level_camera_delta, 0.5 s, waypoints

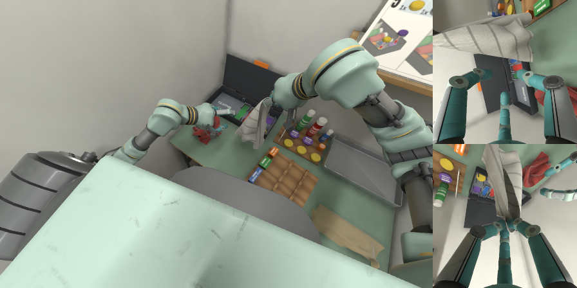R 181 355 366, -11 82 56, -80 -41 44, 0, tips 0 -6 148, 9 6 149, -5 3 148. L 39 467 389, 77 51 38, -16 73 -66, 50, tips 0 33 147, 28 -17 147, -28 -16 146. Base. Head 22 60. Camera 1526, 0 87 50, 100 0 0

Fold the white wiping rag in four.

R491476514496530524547t500530478i463478466m538479464 L508515498523510502501t500500500i500500500m500500500 B500500500
